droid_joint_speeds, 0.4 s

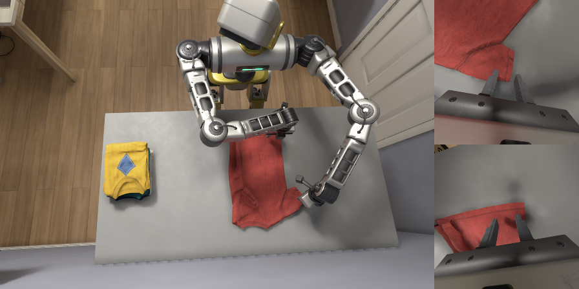R joints 89 -9 -100 96 -92 81 -73, 287 122 851, 0 0 -100, 4 100 0, 36. L joints 98 28 -117 64 -72 73 -116, 563 215 853, -1 0 -100, -53 85 0, 35. Torso joints 361. Base. Camera 594 -195 1902, -26 6 -96, 8 100 4

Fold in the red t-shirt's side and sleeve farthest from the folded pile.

[-0.09, -0.17, -0.07, -0.23, -0.05, -0.05, -0.04, 0.67, -0.10, -0.09, 0.00, -0.13, -0.01, -0.04, 0.00, 0.68, 0.000, 0.000, 0.000, 0.000]
